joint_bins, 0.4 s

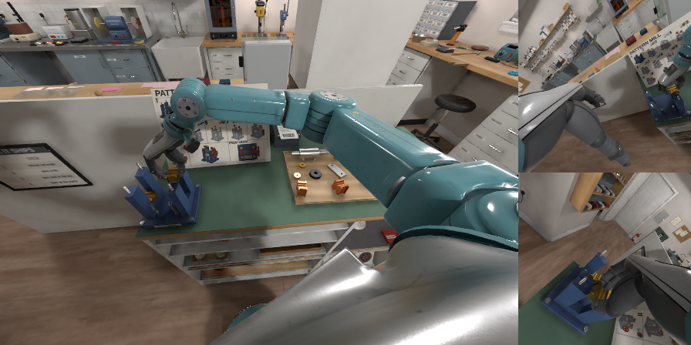R joints 88 22 -79 88 82 -61 -2, 524 8 1025, 0 0 -100, 42 91 0, 24, tips 15 27 124, 24 66 125, 7 66 125. L joints 120 47 -57 109 89 -115 59, 413 230 1322, 0 0 -100, -100 0 0, 96, tips 15 12 123, 21 -106 124, 4 -106 125. Torso joints 326. Base. Head -30 48. Camera 130 -40 1380, 58 -33 -74, -50 -87 0

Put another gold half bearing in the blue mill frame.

126 129 127 130 124 130 129 24 128 128 128 128 128 128 128 128 128 128 128 128 128 128 128 128 255 128 128 128 128 128 128 128 128 128 128 128 128 128 128 128
